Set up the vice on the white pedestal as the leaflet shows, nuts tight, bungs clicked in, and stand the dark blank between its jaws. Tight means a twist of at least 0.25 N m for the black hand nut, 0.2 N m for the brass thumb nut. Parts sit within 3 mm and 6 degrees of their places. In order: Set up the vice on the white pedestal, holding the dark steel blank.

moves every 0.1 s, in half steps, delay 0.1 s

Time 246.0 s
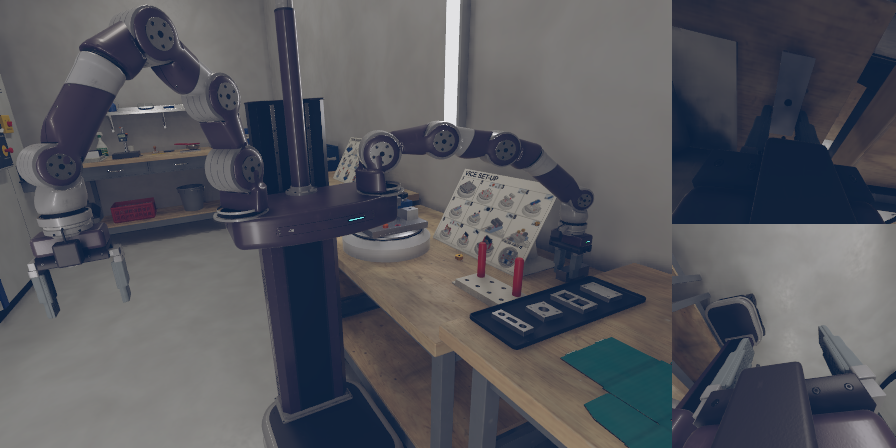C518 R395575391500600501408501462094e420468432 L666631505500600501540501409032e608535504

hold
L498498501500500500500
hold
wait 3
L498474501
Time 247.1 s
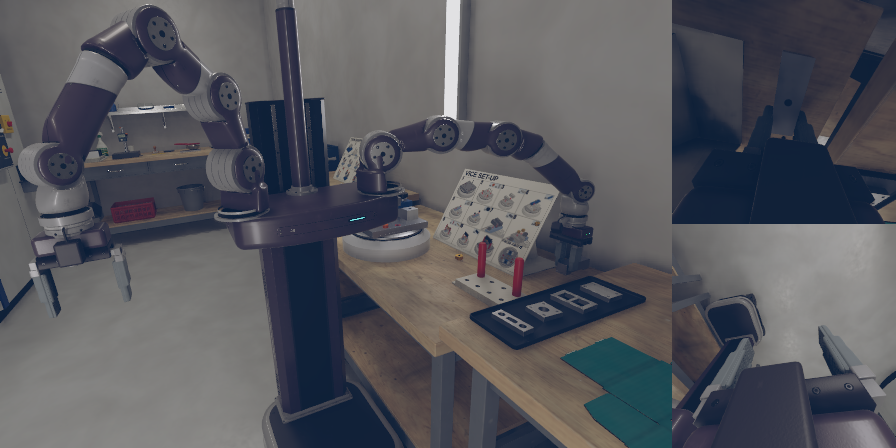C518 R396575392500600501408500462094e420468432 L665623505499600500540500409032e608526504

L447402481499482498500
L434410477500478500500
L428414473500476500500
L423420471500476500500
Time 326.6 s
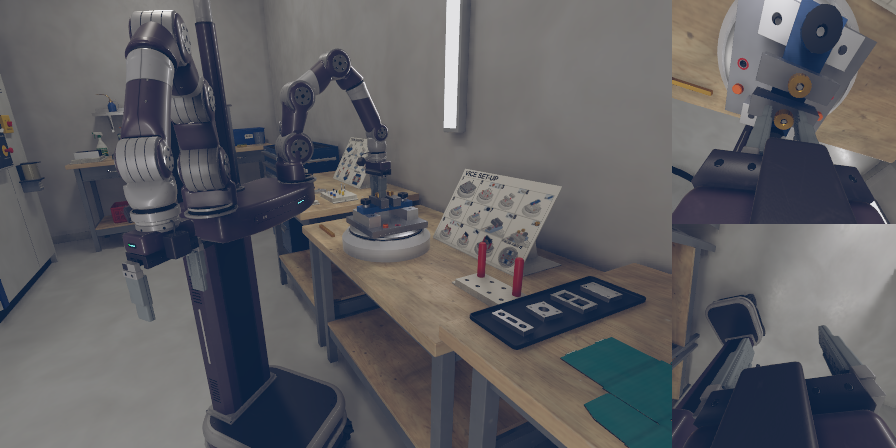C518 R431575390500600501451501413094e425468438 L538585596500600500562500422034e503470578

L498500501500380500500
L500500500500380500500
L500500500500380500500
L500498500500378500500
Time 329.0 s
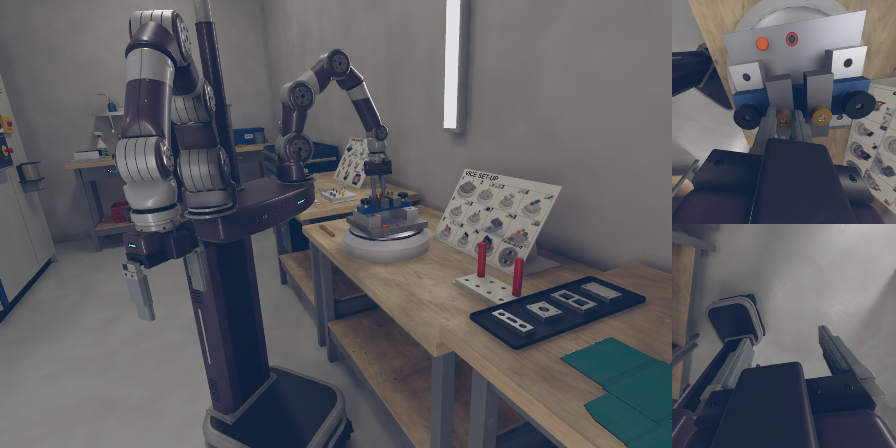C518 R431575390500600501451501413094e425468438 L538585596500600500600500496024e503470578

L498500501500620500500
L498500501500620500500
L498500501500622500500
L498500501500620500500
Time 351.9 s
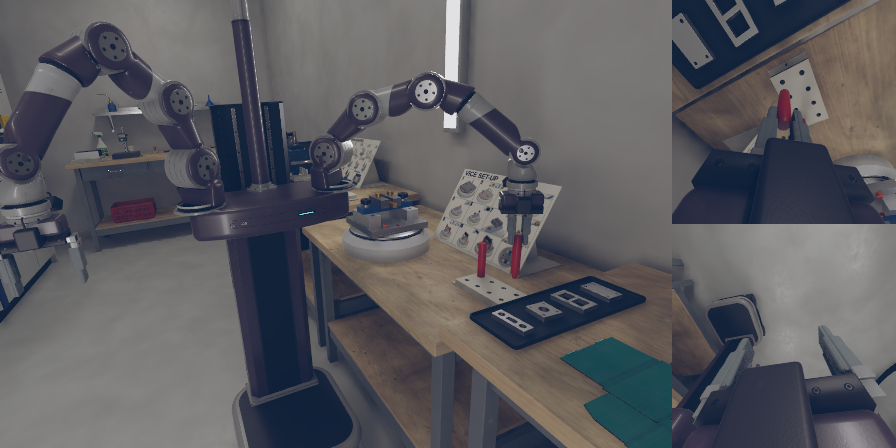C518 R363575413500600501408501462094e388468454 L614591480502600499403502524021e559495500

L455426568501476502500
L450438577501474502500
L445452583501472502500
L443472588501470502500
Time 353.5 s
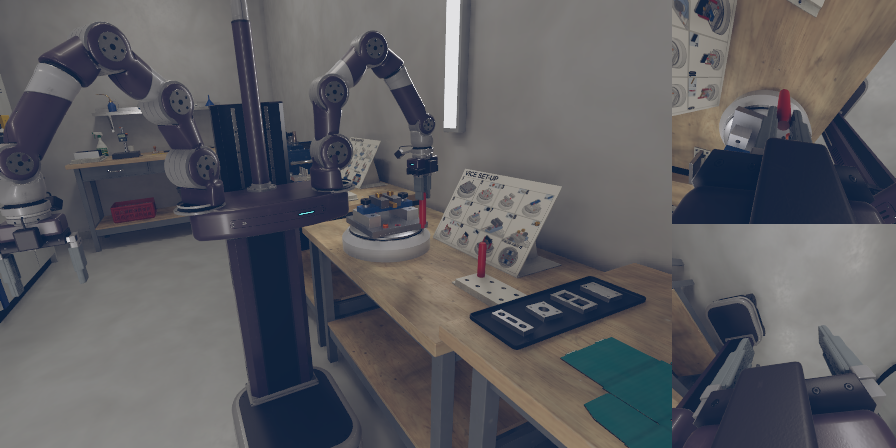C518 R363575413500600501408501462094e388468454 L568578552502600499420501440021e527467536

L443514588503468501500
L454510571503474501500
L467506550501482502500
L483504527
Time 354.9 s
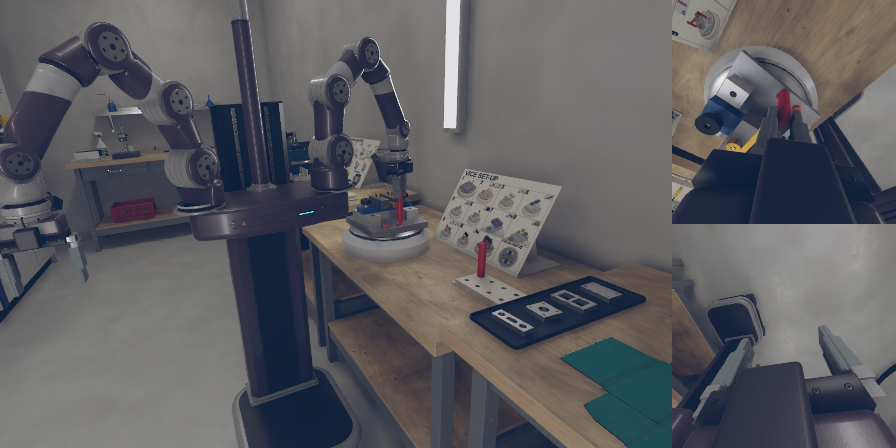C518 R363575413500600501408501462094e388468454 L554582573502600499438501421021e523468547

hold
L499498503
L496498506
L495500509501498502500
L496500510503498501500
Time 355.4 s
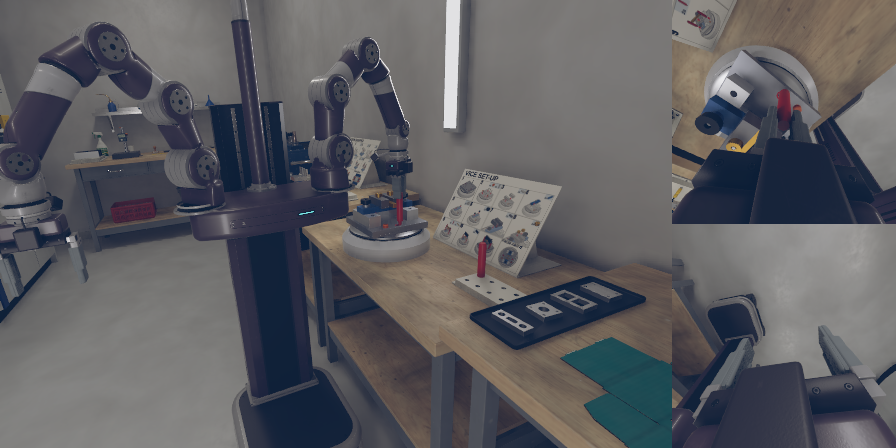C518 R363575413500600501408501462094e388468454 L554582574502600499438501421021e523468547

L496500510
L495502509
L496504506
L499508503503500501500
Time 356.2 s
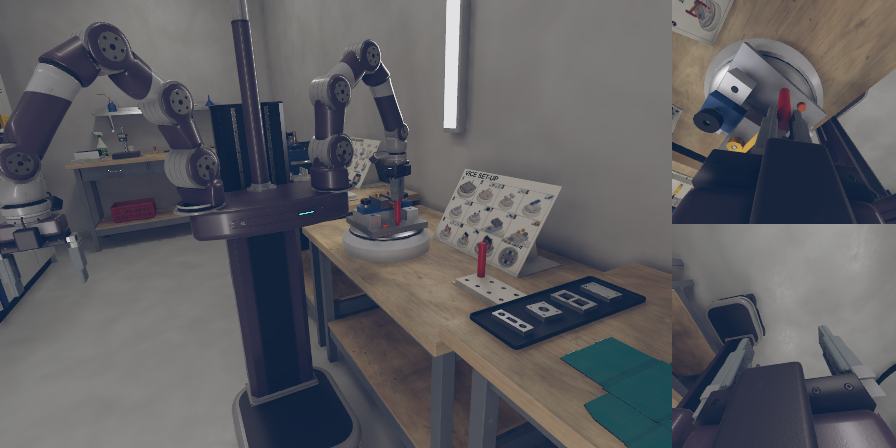C518 R363575413500600501408501462094e388468454 L553584576501600502439502421021e524470549

L500510500
L500510500
L500506500
L500502500
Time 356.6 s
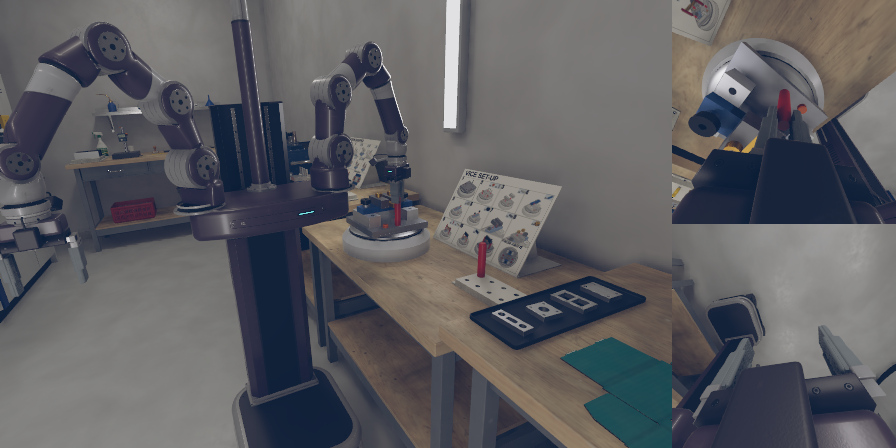C518 R363575413500600501408501462094e388468454 L553587576501600501439502421021e525471550

hold
hold
L500500500
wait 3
L500498500
hold
hold
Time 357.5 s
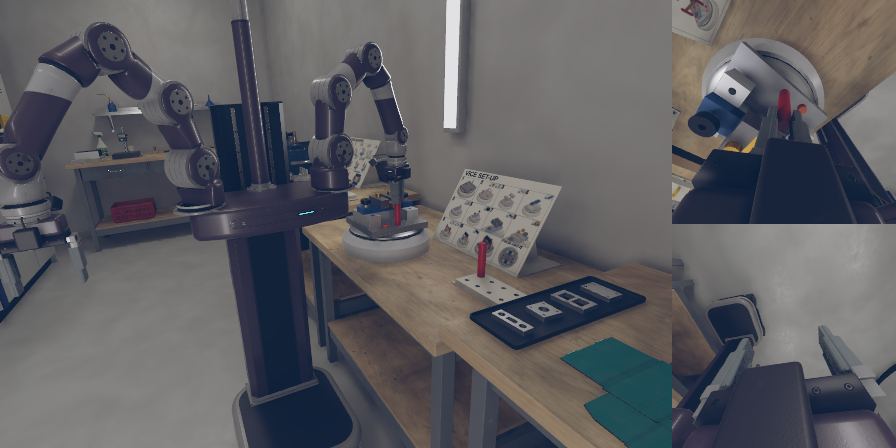C518 R363575413500600501408501462094e388468454 L553587576501600501439502421021e525471550

hold
L500498500500500500511
L500500500
hold
hold
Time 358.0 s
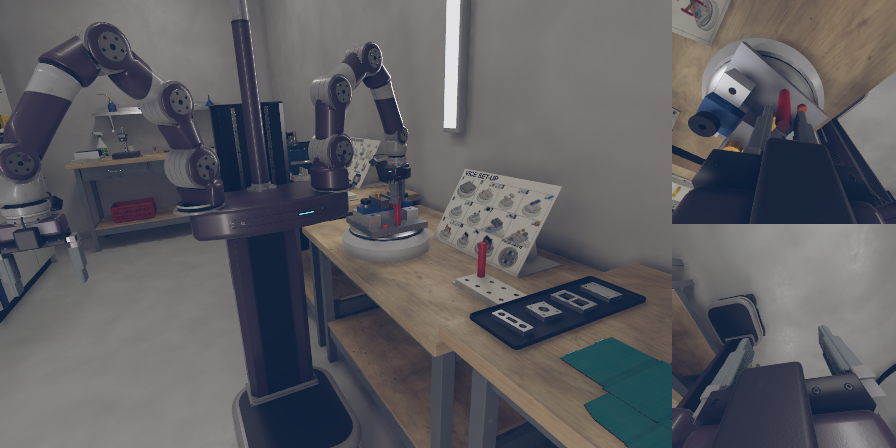C518 R363575413500600501408501462094e388468454 L553587576501600501439502421032e525471550

L500494500
L500476500
L501454497
L502434495
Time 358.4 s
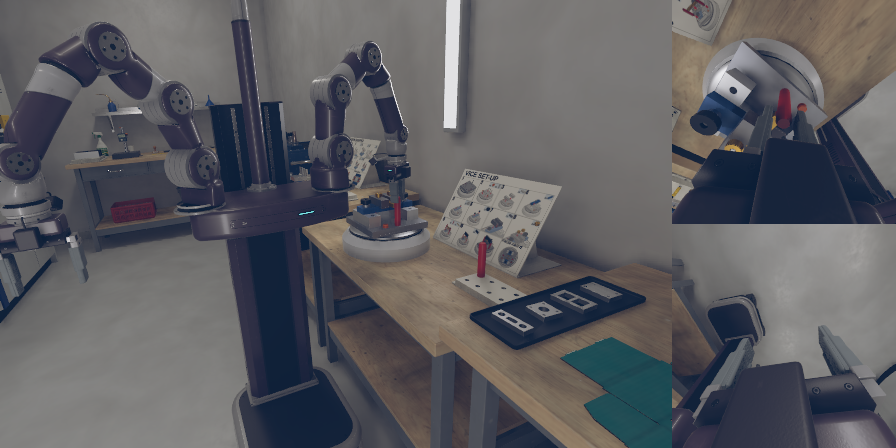C518 R363575413500600501408501462094e388468454 L553585576501600501439502421032e524470549

L508428488500502500506
L529454460498512501500
L550488432498522501500
L563516418498528501500
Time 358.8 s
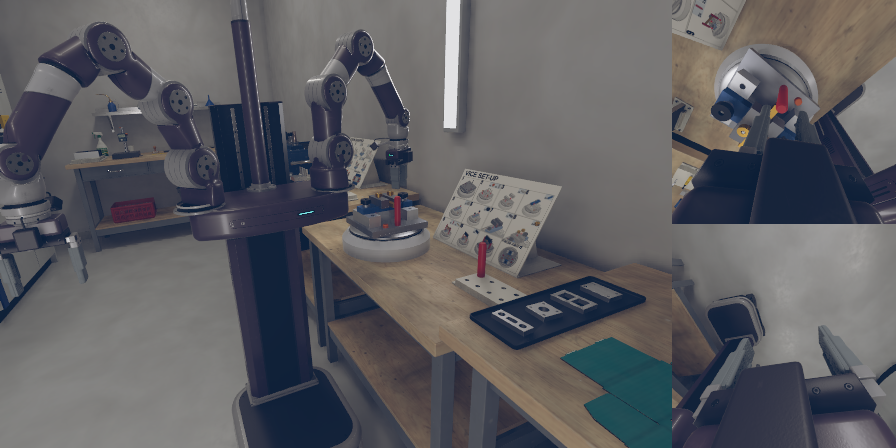C518 R363575413500600501408501462094e388468454 L555572572501600502436502423038e519464542

L566530414498530501500
L566536412498530501500
L564538413497530499500
L564540413497528499500
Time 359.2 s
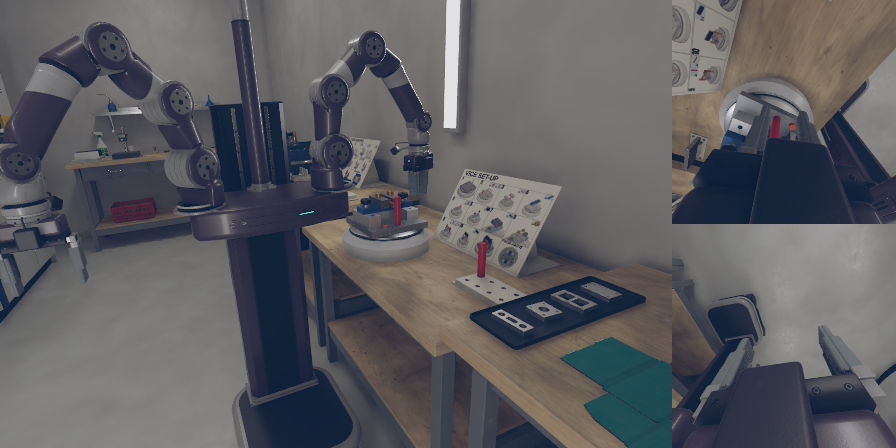C518 R363575413500600501408501462094e388468454 L569577555500600502421501438038e528467537

L564538413497528499500
L564538413499528498500
L564538413498526496500
L566538412497528497500
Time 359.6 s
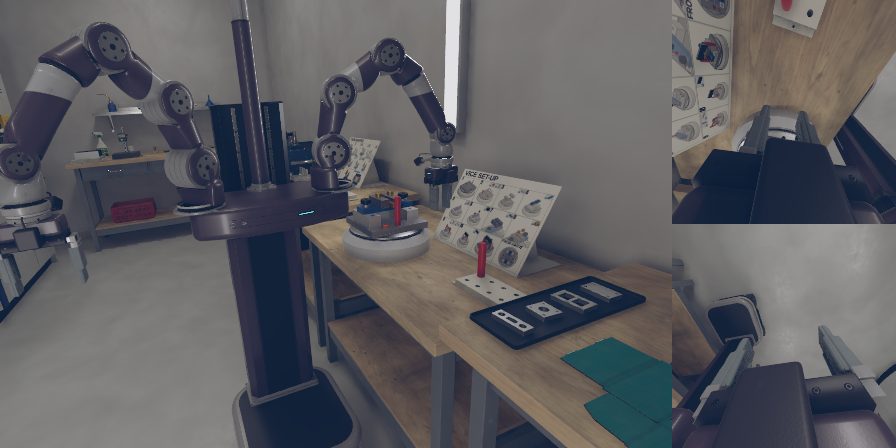C518 R363575413500600501408501462094e388468454 L582585536500600502410501456038e540473530

L564538413497530499500
L564538413497528499500
L562536418497526499500
L549530435497522499500
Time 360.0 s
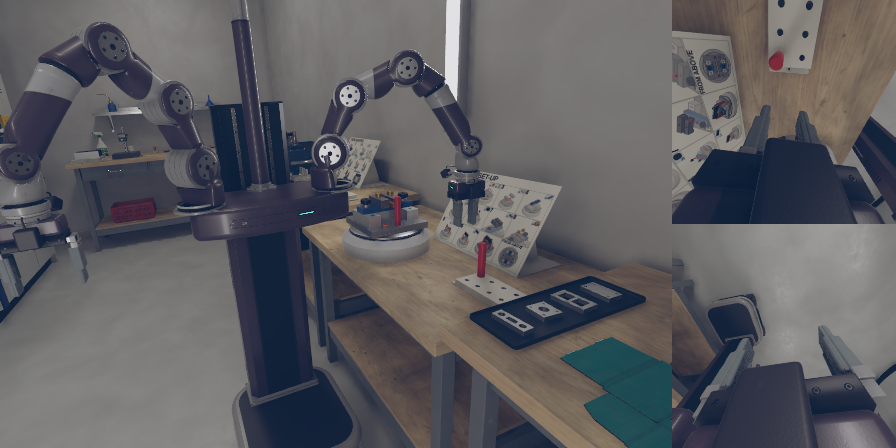C518 R363575413500600501408501462094e388468454 L596593518500600501403500475038e552483520

L534522451497516499500
L517512473
L505504491499504498500
hold
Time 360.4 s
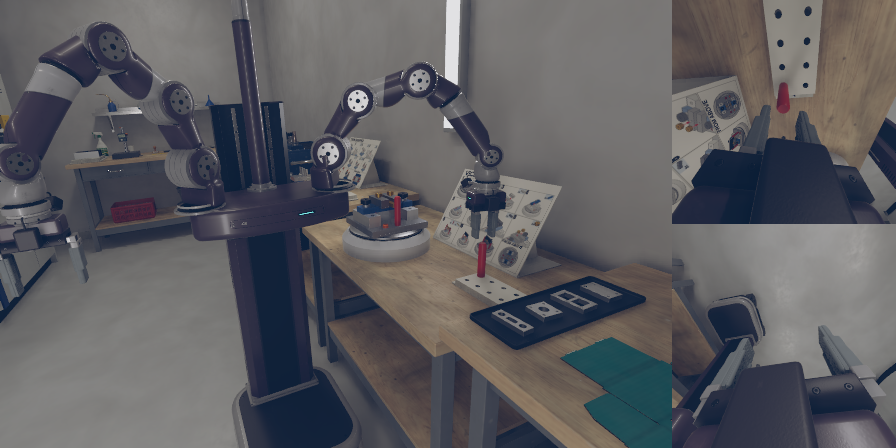C518 R363575413500600501408501462094e388468454 L604598507500600501401500487038e558490514

L500498500499500498500
L501500502
L500516504
L500532504497502499500
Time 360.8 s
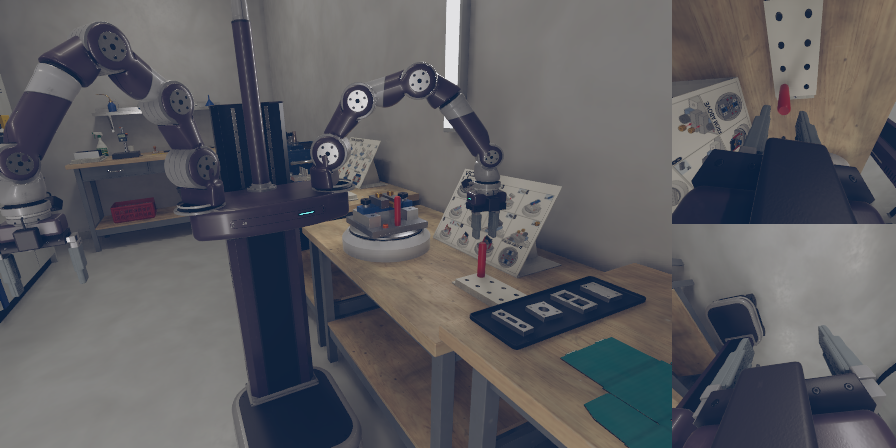C518 R363575413500600501408501462094e388468454 L604598507501600500401501488038e558490514

L499538503
L499538503
L498526501
L498514501
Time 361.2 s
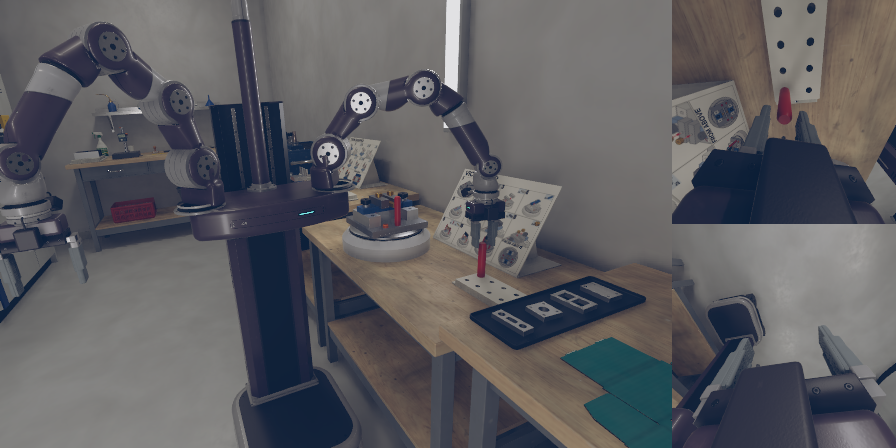C518 R363575413500600501408501462094e388468454 L604606507501600499401501488038e561495514

L500504500
hold
hold
L498498501500500500462
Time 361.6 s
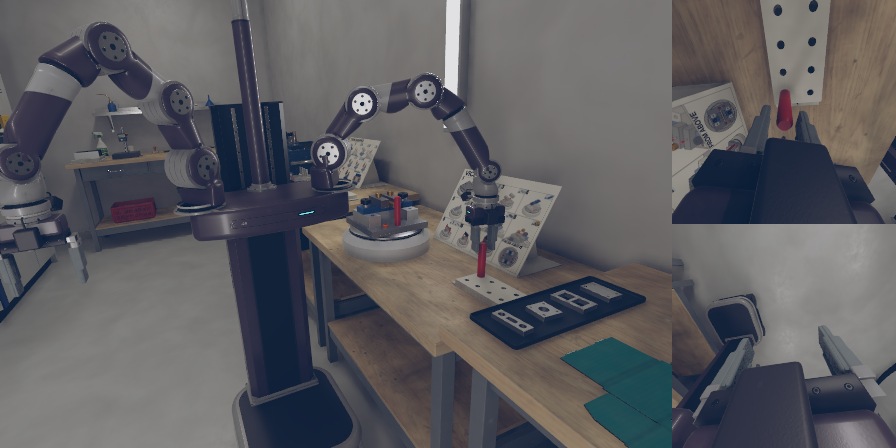C518 R363575413500600501408501462094e388468454 L605608507501600499401501488038e561497514

hold
hold
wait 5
L499498503
hold
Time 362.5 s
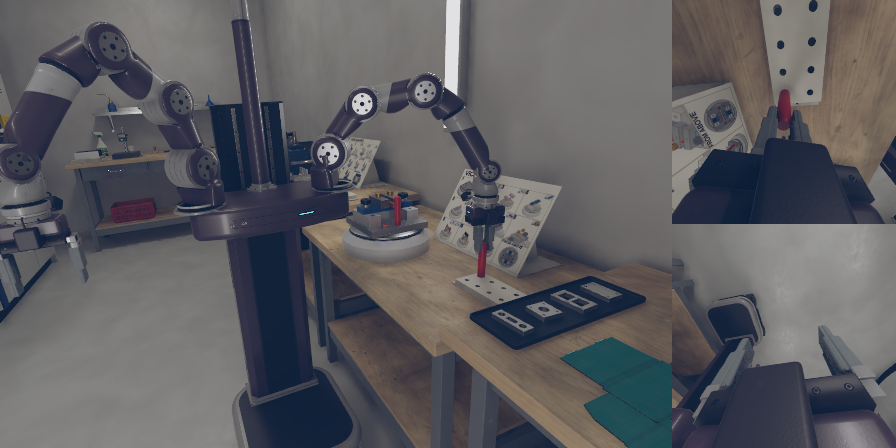C518 R363575413500600501408501462094e388468454 L604608507501600499401501488021e561496514

hold
L498498501
hold
L498494501
L498474501
L496450502
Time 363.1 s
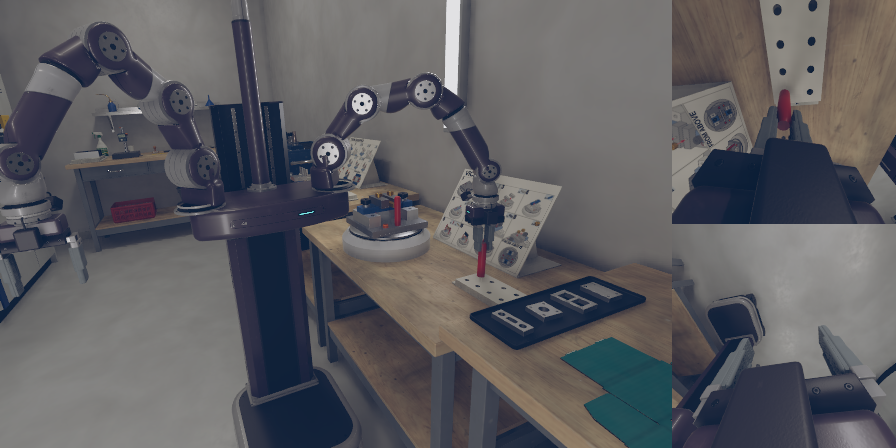C518 R363575413500600501408501462094e388468454 L604607507501600499401501488021e561496514

L491428504
L484414504
L478404505
L472398505
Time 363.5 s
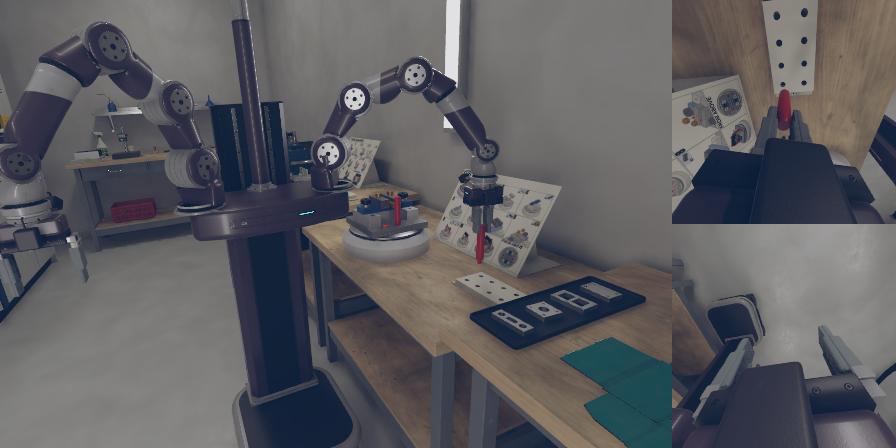C518 R363575413500600501408501462094e388468454 L602592508502600499401502488021e555486515

L470394506
L470394506
L470394506
L472400505
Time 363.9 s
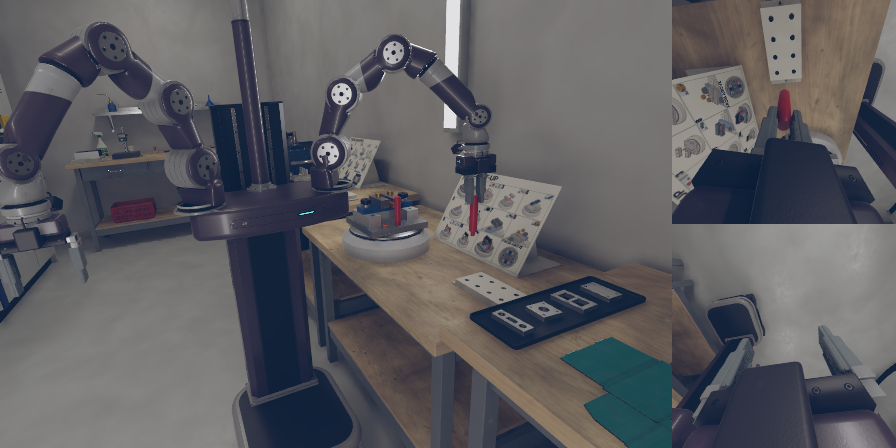C518 R363575413500600501408501462094e388468454 L596569509502600499401502488021e542472517

L477420503
L484442502
L493468503
hold
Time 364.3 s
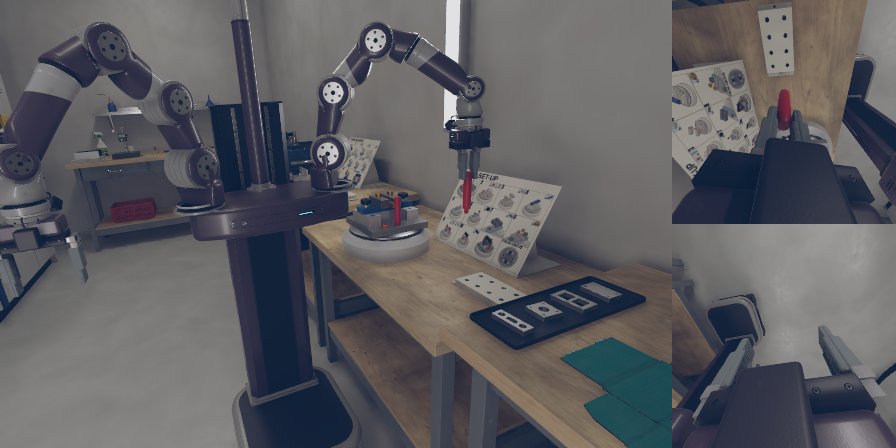C518 R363575413500600501408501462094e388468454 L591554509502600499401501488021e531464519

hold
hold
L498498501
hold
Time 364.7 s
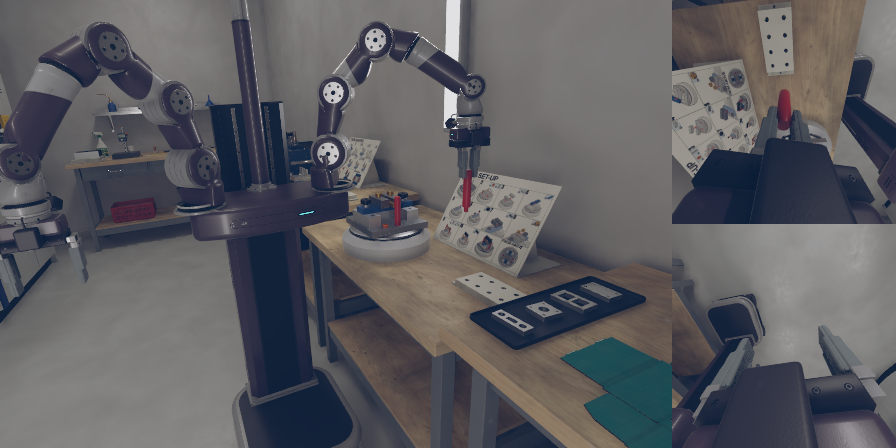C518 R363575413500600501408501462094e388468454 L592554509501600499401501488021e531464519

B497500501
B490501503
B479503507
B468504511
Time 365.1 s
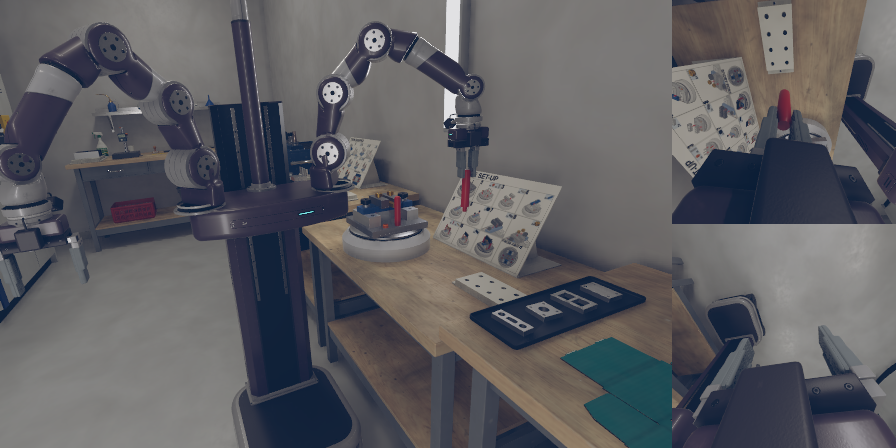C518 R363576414500600501408501461094e388468455 L591554512501600500401501488021e530464521

B458505515
B450506518
B443507520
B437507521
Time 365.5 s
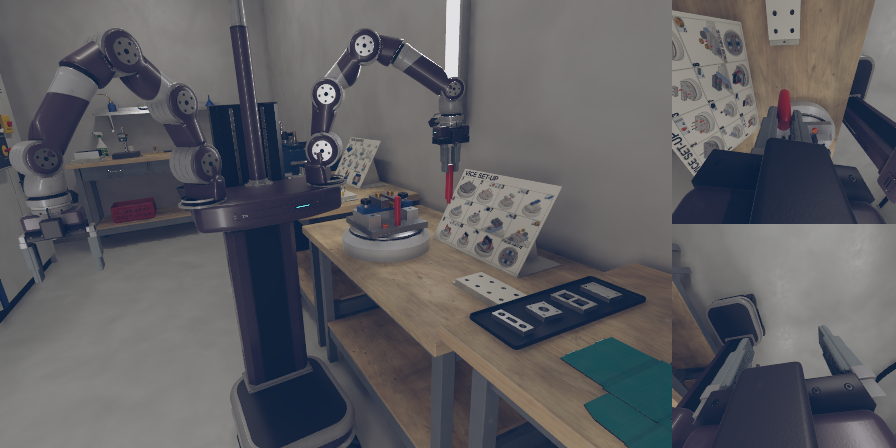C518 R363575430500600501410501457094e386468469 L585554538501600499401501483021e525464541

B434507523
B434508523
B434508523
B437507522
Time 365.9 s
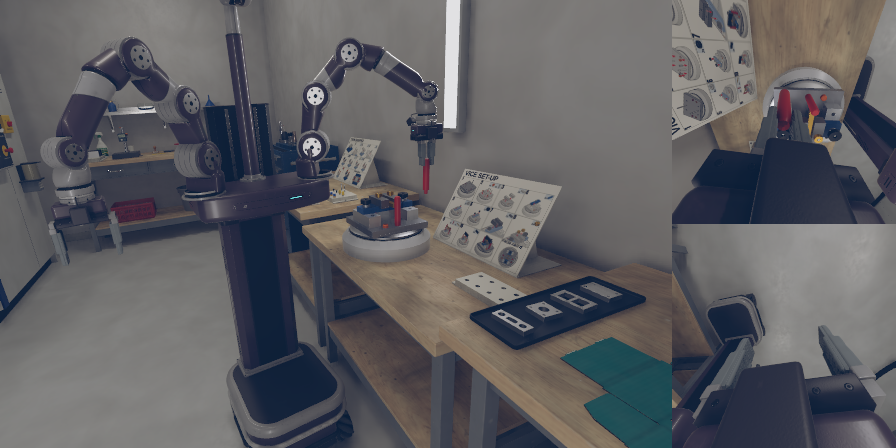C518 R361575452500600501413501451094e382468492 L576554575501600499403501476021e516464573

B443506520
B449506518
B457505515
B467504511
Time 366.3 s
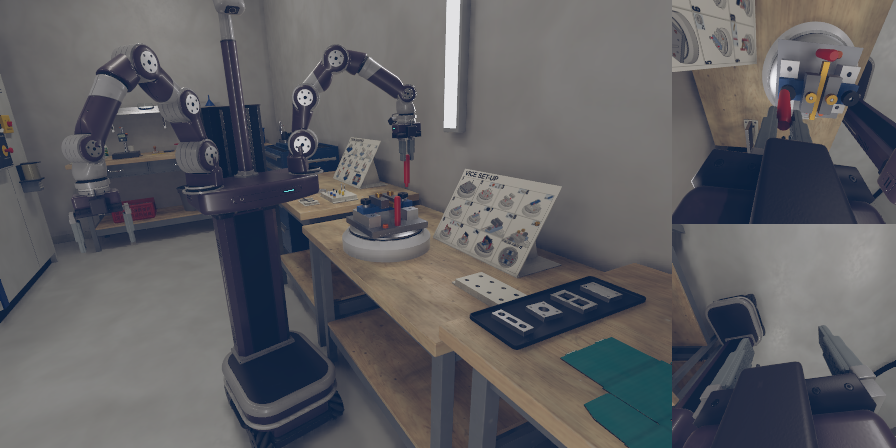C518 R358575470500600501416501446094e376468512 L565554606501600499404501471021e506464601

B478503508
B489501504
hold
hold
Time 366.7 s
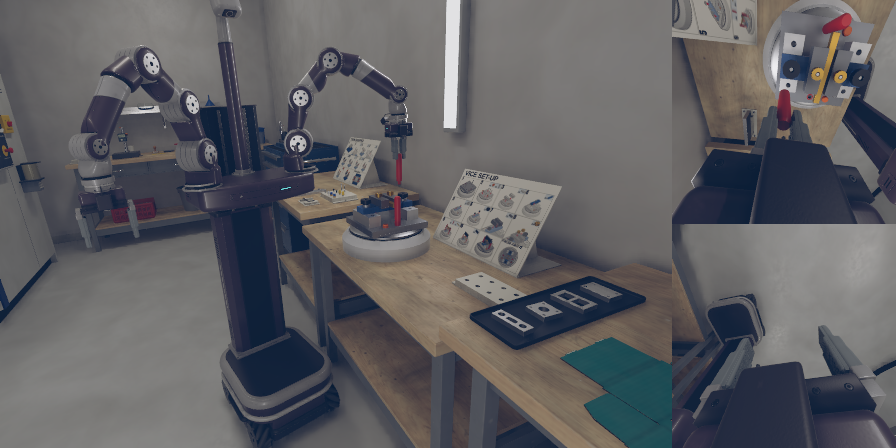C518 R357575476500600501417501444094e374468520 L562554616501600499405501469021e501464612

hold
hold
hold
hold
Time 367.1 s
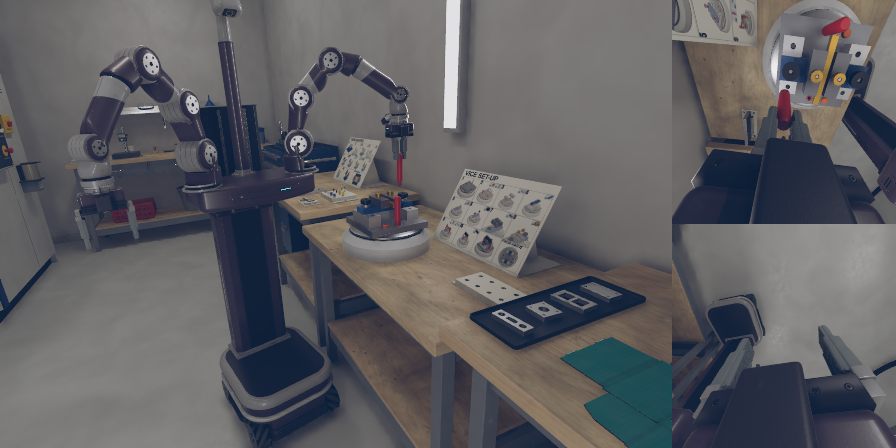C518 R357575475500600501417501444094e374468520 L562554615501600500405501469021e501464612

hold
L474498506500498500500
L447496513500496500500
L420500520500494500500
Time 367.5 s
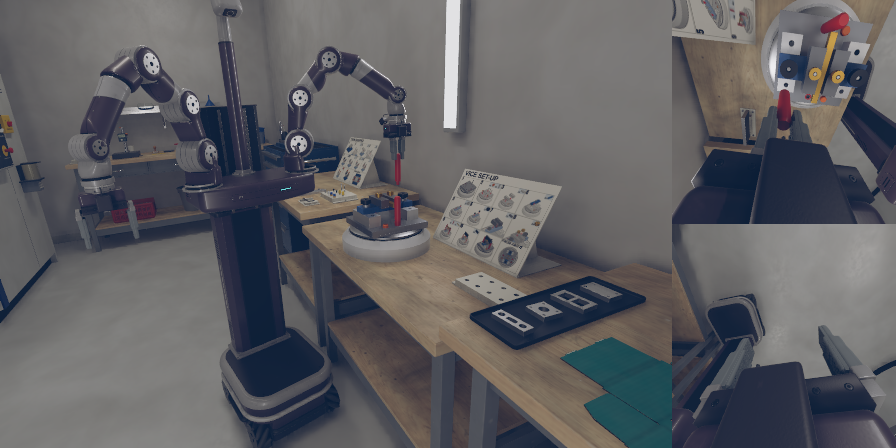C518 R357575475500600501417501444094e374468520 L559554616501600500405501468021e499463612

L404510524501494502500
Re500502500 L406526524501492502500e450478503
L420544520499492503500e472484505
L448558515e500500506
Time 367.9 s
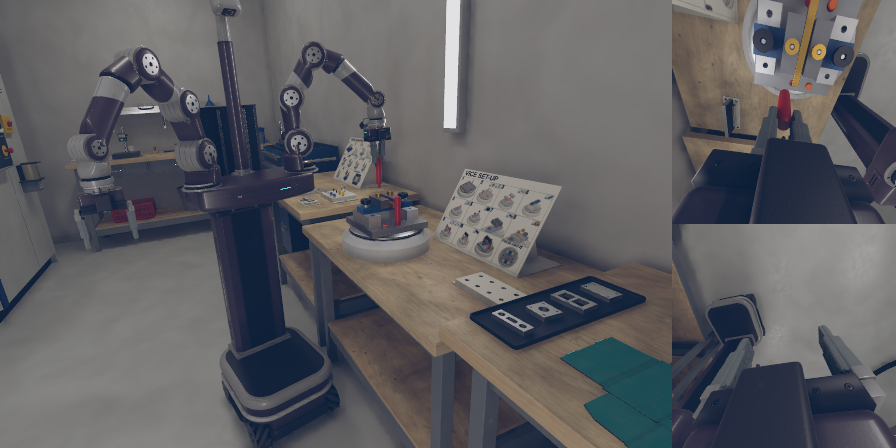C518 R357575475500600501417501444094e374468520 L540558620502600500407502463021e486459613

L473564509e525514507
L491566504e540520507
L498566501e547524509
L500558500e544524508
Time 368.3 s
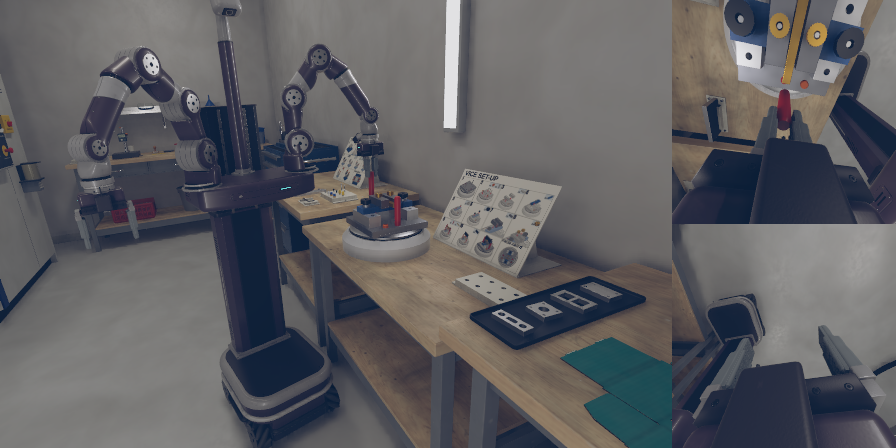C518 R357575475500600501417501444094e374468520 L535573622501600499407500462021e490461615

L500546500e537520506
L498526501e520512502
Le505504502
hold
